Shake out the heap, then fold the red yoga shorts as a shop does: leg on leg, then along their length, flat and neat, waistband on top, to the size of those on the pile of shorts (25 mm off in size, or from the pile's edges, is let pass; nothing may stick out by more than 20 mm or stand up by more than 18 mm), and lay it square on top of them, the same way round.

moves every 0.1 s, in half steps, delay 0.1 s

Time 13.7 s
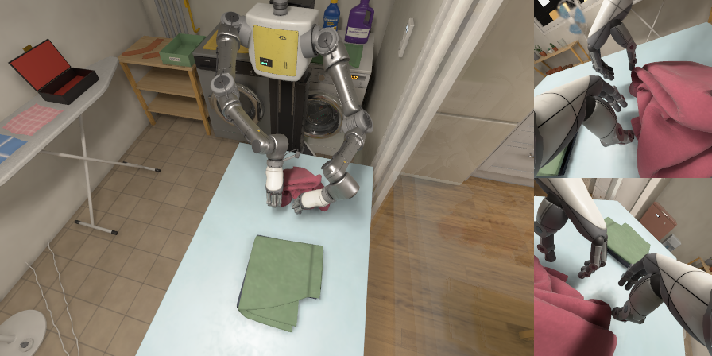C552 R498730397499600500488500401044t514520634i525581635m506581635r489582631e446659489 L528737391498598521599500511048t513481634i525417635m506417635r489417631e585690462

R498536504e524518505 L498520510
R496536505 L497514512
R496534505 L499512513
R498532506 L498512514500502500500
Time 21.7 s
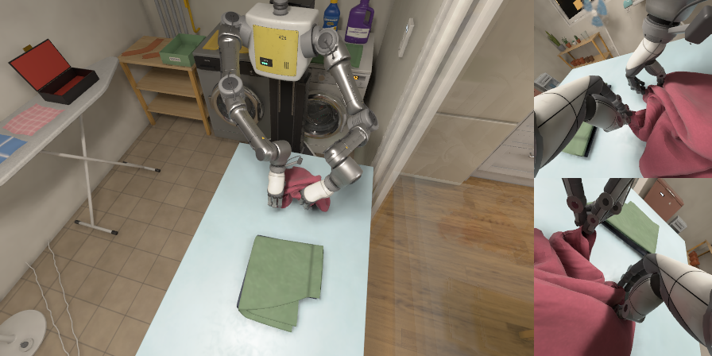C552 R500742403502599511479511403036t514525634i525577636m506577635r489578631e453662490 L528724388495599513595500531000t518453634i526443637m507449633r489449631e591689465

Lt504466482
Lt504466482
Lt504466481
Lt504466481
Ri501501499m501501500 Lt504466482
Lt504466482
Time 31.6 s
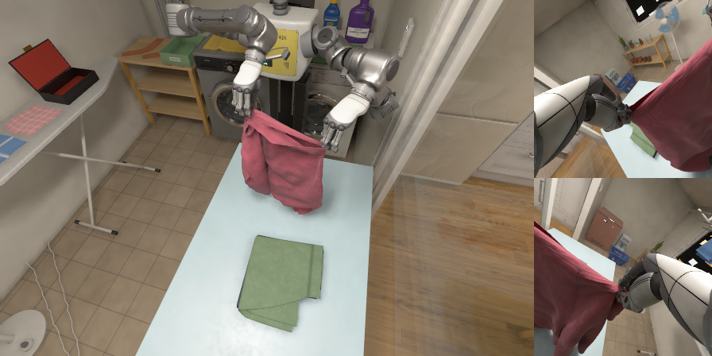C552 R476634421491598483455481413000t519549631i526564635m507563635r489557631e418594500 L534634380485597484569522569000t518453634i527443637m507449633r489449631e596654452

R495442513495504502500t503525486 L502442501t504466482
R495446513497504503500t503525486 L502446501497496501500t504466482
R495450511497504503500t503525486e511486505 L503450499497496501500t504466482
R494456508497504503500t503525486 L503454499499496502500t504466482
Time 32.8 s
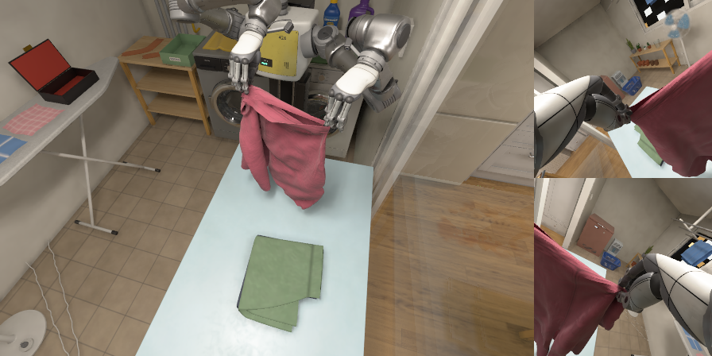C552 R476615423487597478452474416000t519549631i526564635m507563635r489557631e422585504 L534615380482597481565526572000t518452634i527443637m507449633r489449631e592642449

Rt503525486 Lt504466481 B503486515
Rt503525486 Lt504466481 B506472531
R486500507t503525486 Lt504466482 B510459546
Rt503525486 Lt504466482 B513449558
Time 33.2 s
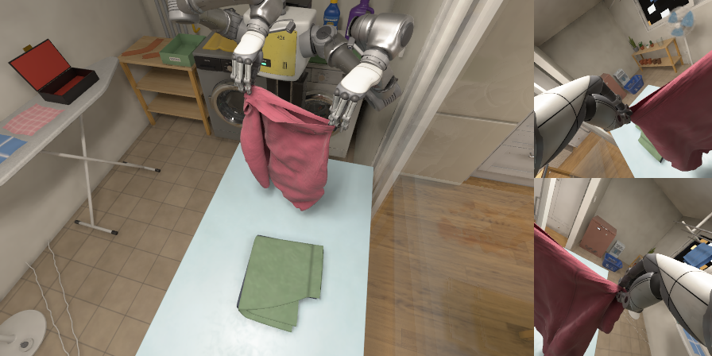C552 R478615422488597477456474414000t519549631i526564635m507563635r489557631e419585501 L538615382483597481562526574000t518452634i527443637m507449633r489449631e592642453

Rt503525486 Lt504466482 B514443565
Rt503525486 Lt504466482 B515441566
Rt503525486 Lt504466482 B514444563
Rt503525486 Lt504466482 B512451555
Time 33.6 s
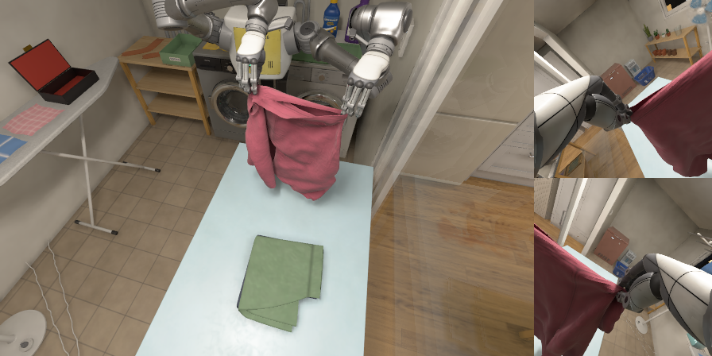C552 R482615422493597475472474408000t519549631i526564635m507563635r489557631e411585488 L548615393487597478547526584000t518452634i527443637m507449633r489449631e590642472

Rt503525486 Lt504466482 B509462543
Rt503525486 Lt504466482 B506476528
Rt503525486 Lt504466482
Rt503525486 Lt504466482
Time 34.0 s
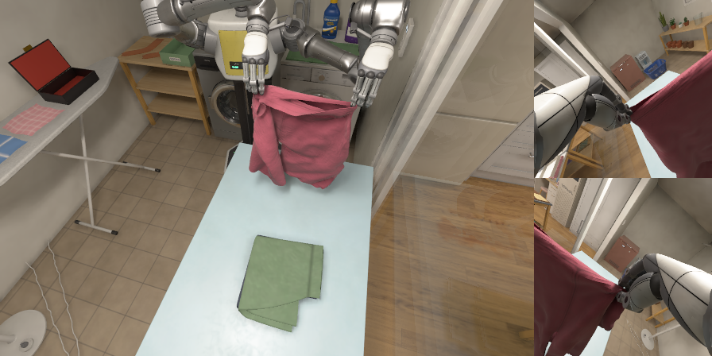C552 R486615421496597475484474405000t519549631i526564635m507563635r489557631e408585478 L555615401490597476536526590000t518452634i527443637m507449633r489449631e587642486

Rt503525486 Lt504466481
Rt503525486 Lt504466481
Rt503525486 Lt504466482
Rt503525486 Lt504466481
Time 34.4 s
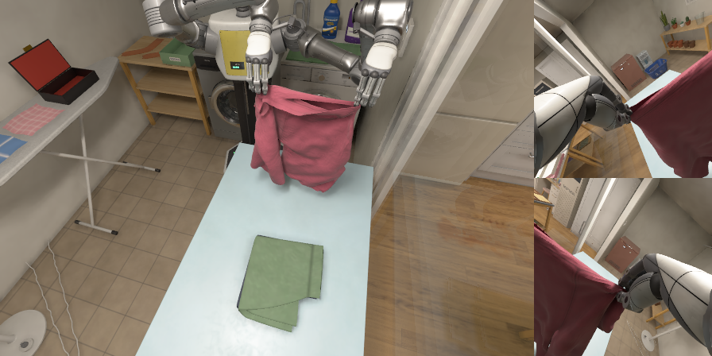C552 R488615422495597475485474405000t519549631i526564635m507563635r489557631e408585478 L558615402490597476535526590000t518452634i527443637m507449633r489449631e587642486

Rt503525486 Lt504466481
Rt503525486 Lt504466481
Rt503525486 Lt504466481
Rt503525486 Lt504466481
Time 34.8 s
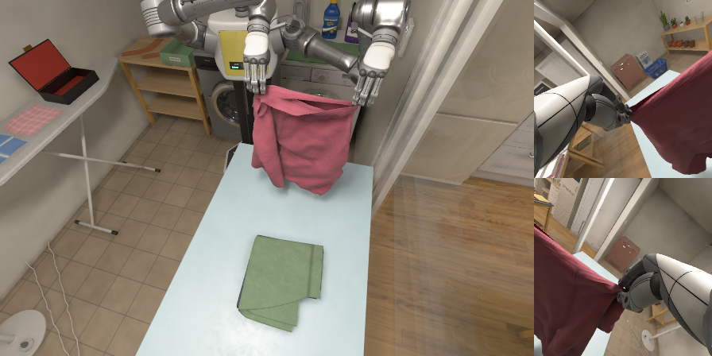C552 R487615421496597475484474405000t519549631i526564635m507563635r489557631e408585478 L556615401490597476536526590000t518452634i527443637m507449633r489449631e587642486

R497498503500500500500t503525486 L497496503t504466481
Rt503525486 Lt504466481
Rt503525486 Lt504466482
R492506503501500498500t503525486 L498500504t504466482
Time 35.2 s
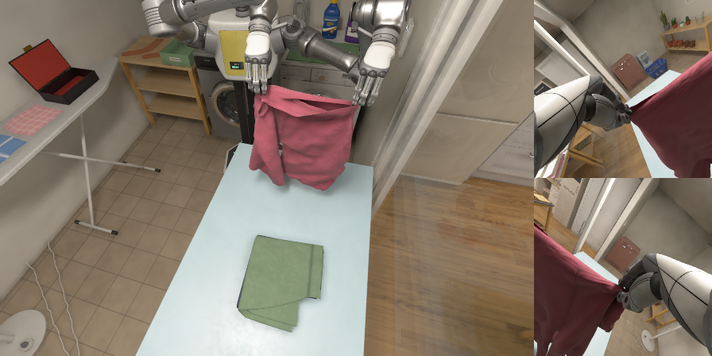C552 R487615422496597475485474405000t519549631i526564635m507563635r489557631e408585478 L556615401490597476536526590000t518452634i527443637m507449633r489449631e586642486

R491522505500498494500t503525486 L494498504t504466482
R489540506503498488500t503525486 L489498506t504466481
R488552508504496484500t503525486 L484496507t504466481
R489558506504496484500t503525486 L481496505t504466481
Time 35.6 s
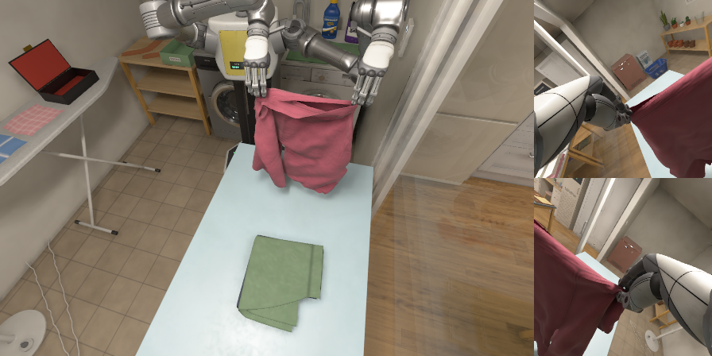C552 R487619422500597475485476404000t519549631i526564635m507563635r489557631e405587477 L555615402490597476535526590000t518452634i527443637m507449633r489449631e586642486

R493564506505496483500t503525486 L480496507t504466481
R498568506508496482500t503525486 L479496509t504466481
R500572504507494479500t503525486m499488495 L479494509t504466481
R506572502507494479500t503525486 L477492508t504466481
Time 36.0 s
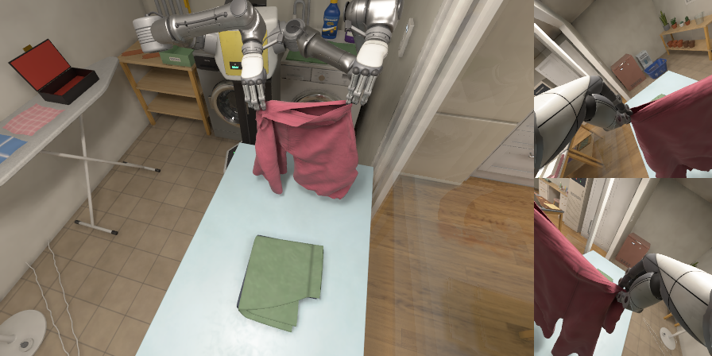C552 R486633423512597479485481403000t519549631i526564635m507562635r489557631e398596473 L551614403491597476535526590000t518452634i527443637m507449633r489449631e585642485

R511572500507494479500t503525486 L475492509t504466481
R515568500507494477500t503526486 L475494509t504466481
R519566497505494476500t503526486 L475494509t504466481
R521560496505494478500t503526486 L475492509t504466481
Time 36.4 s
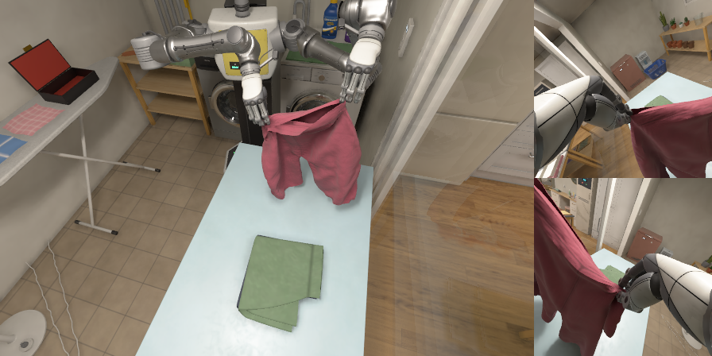C552 R490648423528595485487488402000t519549631i526564635m506562636r489557631e392609469 L547613404491597476536526590000t518452634i527443637m507449633r489449631e584642484

R526556495507494479500t503526486e495570487 L476492510t504466481
R528550494507494479500t503526486 L476492510t504466481
R529546493505494478500t503526486 L477494508t504466481
R529538493504494480500t503526486 L479492509t504466481
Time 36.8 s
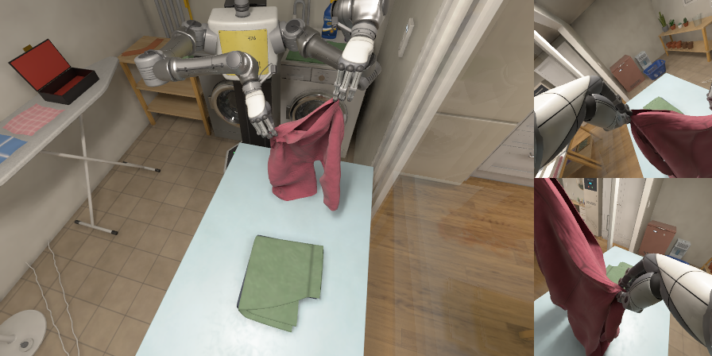C552 R496660421542590490490494401000t519549631i526564635m506562636r489557631e391622467 L542613405491597476536526590000t518452634i527443637m507449633r489449631e583641483

R529534493505496483500t503526486 L481492509t504466481
R526526494504496484500t503526486 L482492508t504466481
R524522495503496486500t503526486 L484494507t504466481
R517514496502498490500t503526486 L486494507t504466481
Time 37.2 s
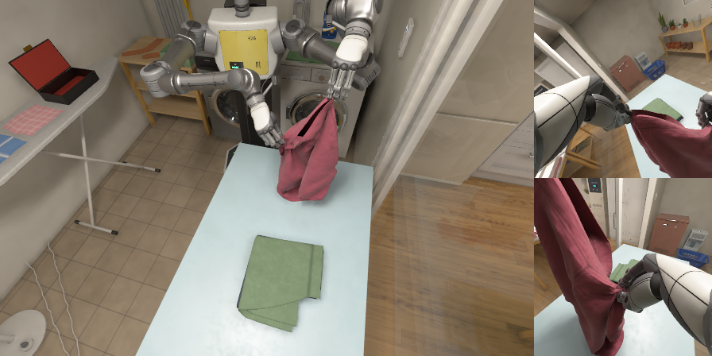C552 R503668419554584495493499400000t519549631i526564635m506562636r489557631e392631466 L539612406491597476535526590000t518452634i527443637m507449633r489449631e581641482

Rt503526486 Lt504466481
R499498502499500497500t503526486 Lt504466481
Rt503526486 Lt504466481
Rt503526486 Lt504466481
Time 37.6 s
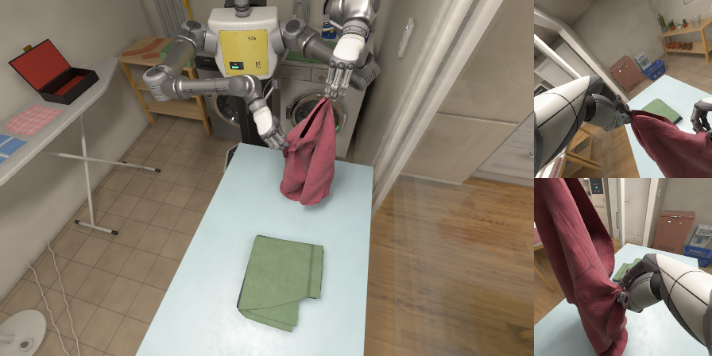C552 R506670418557582497494500400000t519549631i526564635m506562636r489557631e393634465 L537612406491597476536526590000t518452634i527443637m507449633r489449631e581641481

Rt503526486 Lt504466481
Rt503526486 Lt504466481
Rt503526486 Lt504466481
Rt503526486 L496496505t504466481
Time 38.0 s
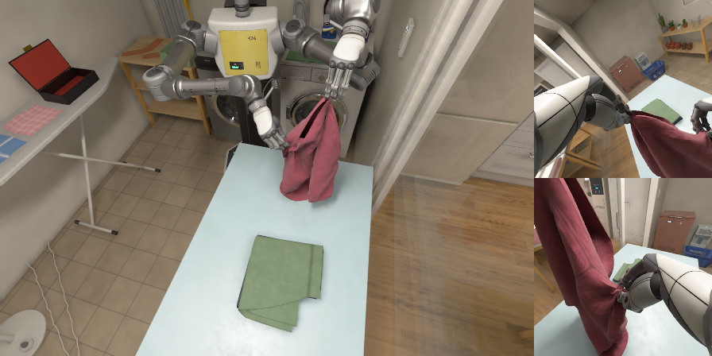C552 R506670418557582496494500400000t519549631i526564635m506562636r489557631e393634465 L537612406491597476536526590000t518452634i527443637m507449633r489449631e581641481

Rt503526486 Lt504466481
Rt503526486 Lt504466481
R498498504t503526486 Lt504466481
Rt503526486 Lt504466481
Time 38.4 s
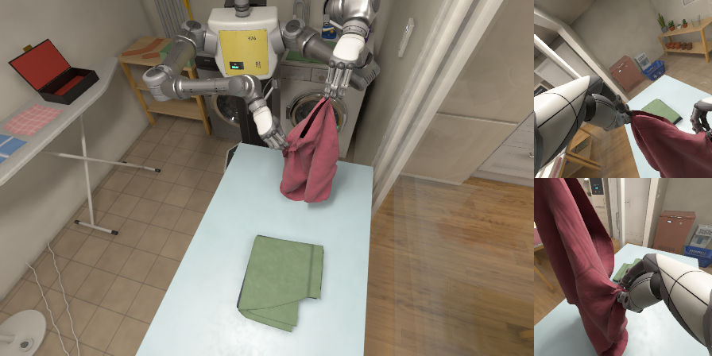C552 R506670418557582496494500400000t519549631i526564635m506562636r489557631e393634465 L537612407491597476536526590000t518452634i527443637m507449633r489449631e581641481

Rt503526486 Lt504466481
Rt503526486 Lt504466481
Rt503526486 Lt504466481
Rt503526486 Lt504466481
